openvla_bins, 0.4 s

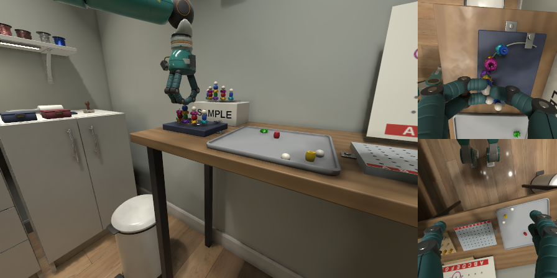R 169 -160 91, 0 96 28, -70 -20 68, 126, tips 0 -75 146, 12 74 147, -12 74 147. L -72 -104 474, 1 96 29, 56 -25 79, 2, tips 0 11 129, 12 -8 128, -12 -8 130. Base. Camera 917, 0 -96 -28

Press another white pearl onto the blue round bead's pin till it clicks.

128 128 128 128 128 128 255 128 128 128 128 128 128 128 128 128 128 126 127 128 128 128 0 128 128 128 128 128 128 128 128 128 128 128 128
